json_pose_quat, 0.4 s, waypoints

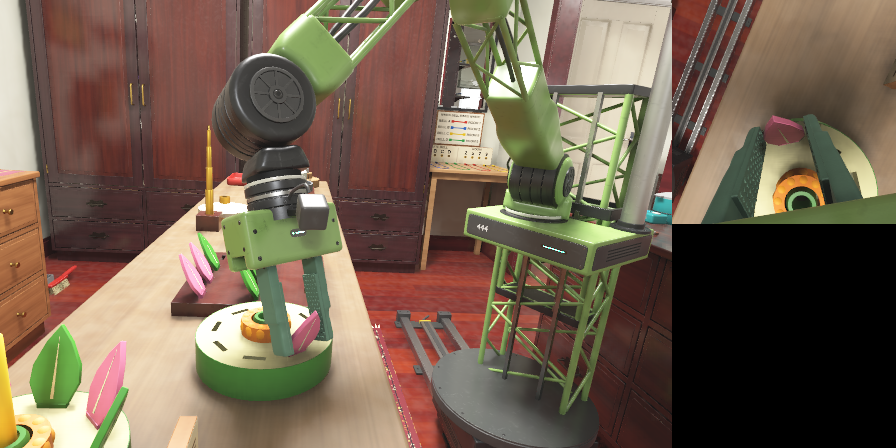R 969 316 848, -5 37 -93, 99 14 1, 39. Base. Camera 1169 643 1077, -55 -79 -25, -83 56 7
{"arm": {"position": [0.969, 0.316, 0.848], "rotation": [0.141, -0.642, -0.743, -0.126], "gripper": 0.039}, "base": [0.000, 0.000, 0.000]}

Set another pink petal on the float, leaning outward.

{"arm": {"position": [0.969, 0.314, 0.851], "rotation": [0.141, -0.641, -0.744, -0.126], "gripper": 0.041}}
